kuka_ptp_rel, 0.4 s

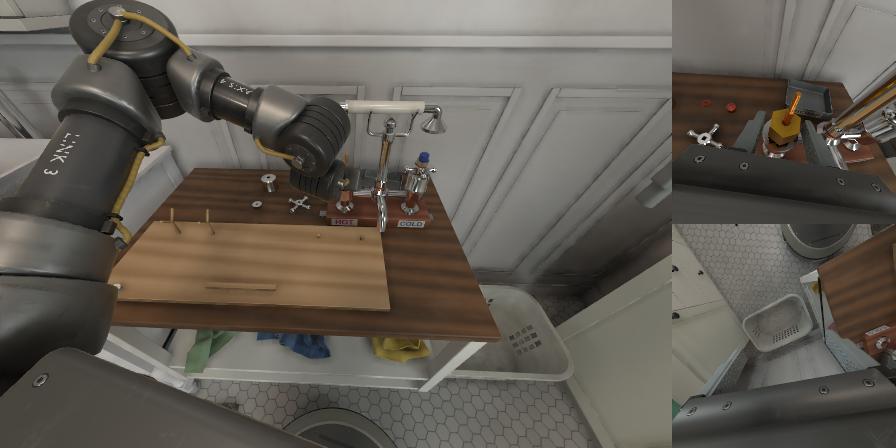R joints -27 147 43 96 -84 48 134, 472 -361 271, 0 0 -100, 0 100 0, 110. L joints 116 19 -111 120 -76 -42 10, 621 138 131, 85 -2 -53, -3 -100 0, 51. Torso joints 577. Base. Head 16 44. Camera 129 22 457, 69 20 -70, 27 -96 0

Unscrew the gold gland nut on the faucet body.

R: PTP_REL {A1 -0.06, A2 0.12, A3 0.12, A4 0.04, A5 0.04, A6 0.01, A7 0.20}
L: PTP_REL {A1 -2.68, A2 12.13, A3 2.00, A4 1.86, A5 20.10, A6 0.00, A7 -30.62}
